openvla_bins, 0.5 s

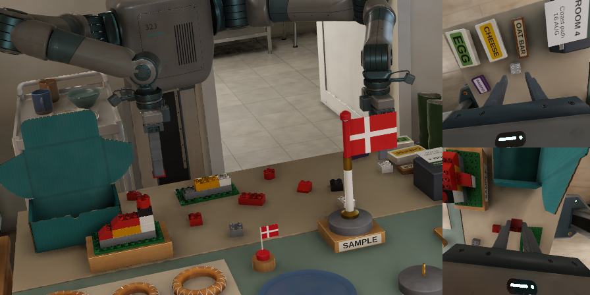R -159 52 1852, 9 93 36, -16 -34 93, 30. L 424 9 1986, 10 93 36, 14 35 -93, 50. Base. Camera 832, -10 -93 -36

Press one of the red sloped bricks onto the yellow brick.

164 143 182 125 117 124 41 134 133 130 128 129 128 100 128 128 128
